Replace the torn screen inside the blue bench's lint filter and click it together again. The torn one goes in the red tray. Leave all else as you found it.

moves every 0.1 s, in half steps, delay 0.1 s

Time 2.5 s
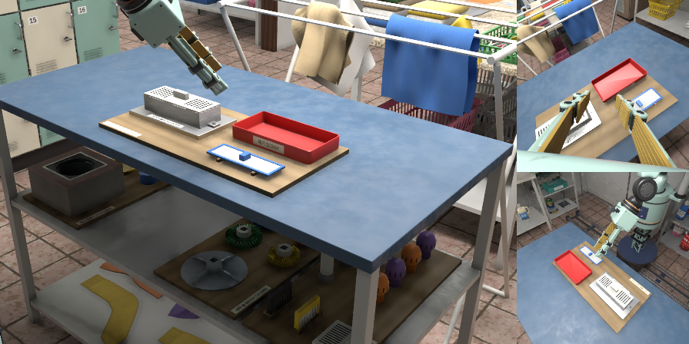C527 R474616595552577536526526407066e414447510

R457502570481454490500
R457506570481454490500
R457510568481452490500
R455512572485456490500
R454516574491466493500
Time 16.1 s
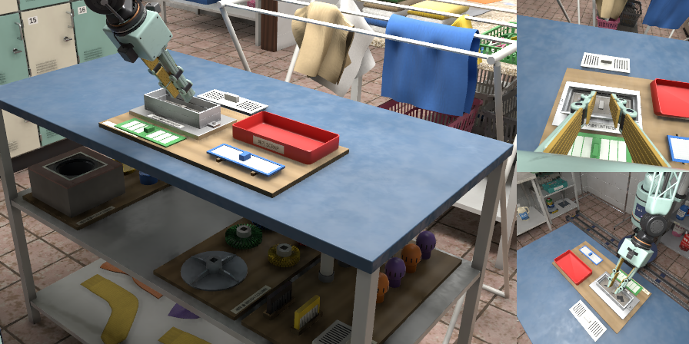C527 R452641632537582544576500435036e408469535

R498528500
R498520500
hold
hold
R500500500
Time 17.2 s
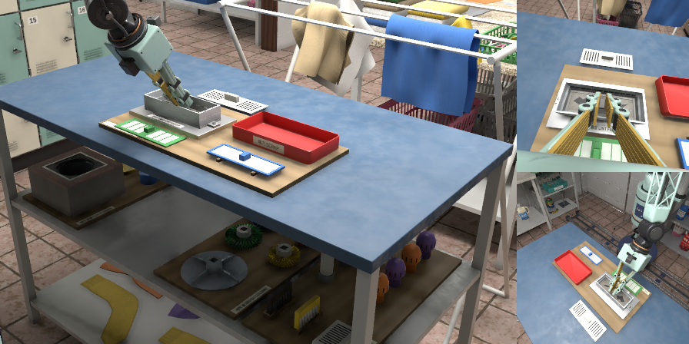C527 R452646633538581545576500436013e409474539

hold
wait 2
R500484500
R500468500
R500448498
R508438497
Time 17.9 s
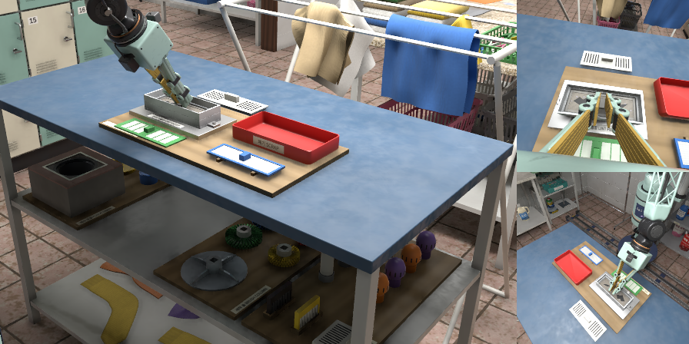C527 R452643633538581545576500436012e408472537

R534440479
R564454464
R583476456
R589490451
R592498449
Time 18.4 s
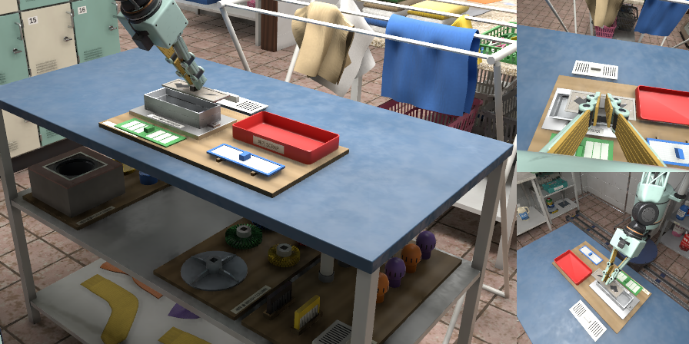C527 R464630626537581545577500436012e415462526

R592500449
R590500449
R592502449
R590500449
R590502449
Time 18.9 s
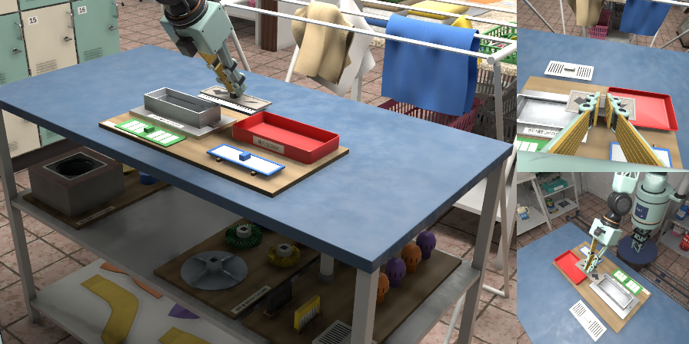C527 R486630614537581545577501436012e432460518

R588510448
R585524452
R570550461
R553572469
R530576483
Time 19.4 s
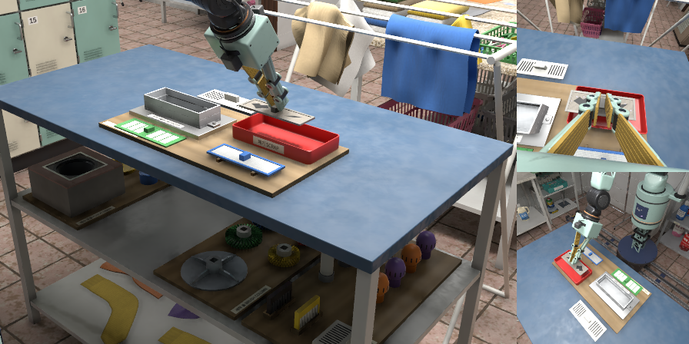C527 R511635599537581545577501436012e449463513

R511564493
R500542498
R498526500
R498510500
R500504500
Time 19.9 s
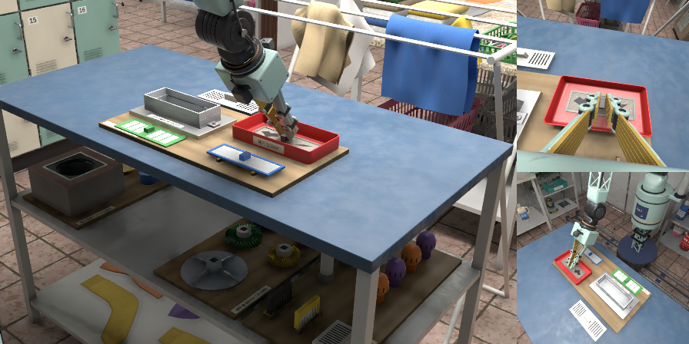C527 R516650597538581545576500436012e456474519

hold
hold
R500502500500500500523
hold
hold
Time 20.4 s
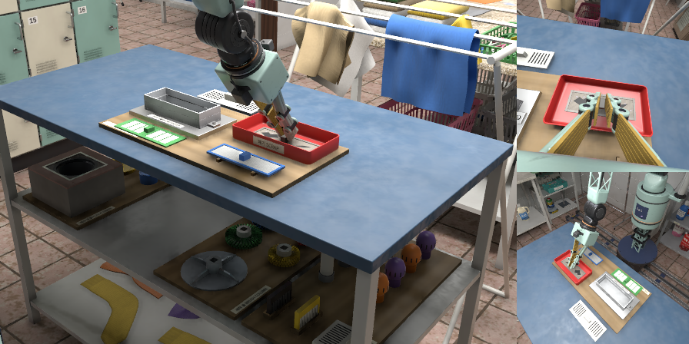C527 R516650597538581545576500435012e456474519

hold
hold
hold
R500494500
R500474500
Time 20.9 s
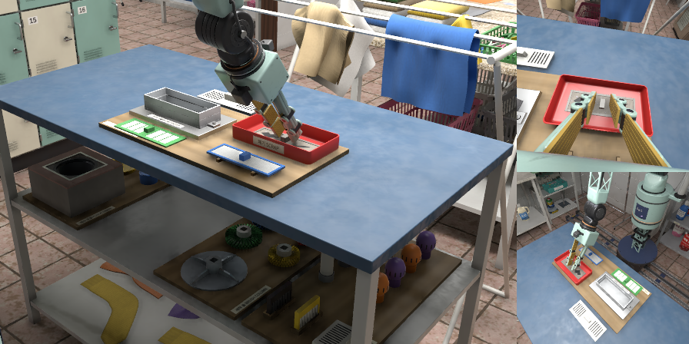C527 R516650597538581545576500435036e456474519

R498450498
R487432485
R473428469
R457446451498500502500
R446472438
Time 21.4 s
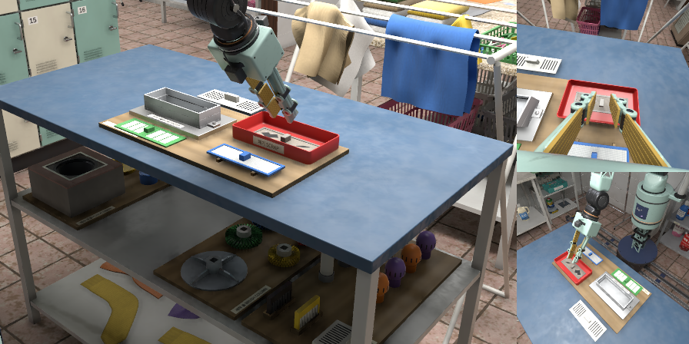C527 R511635592538581545576500436036e451463511

R441492432498500502500
R439504430496500504500
R444520436
R451534447
R467540465
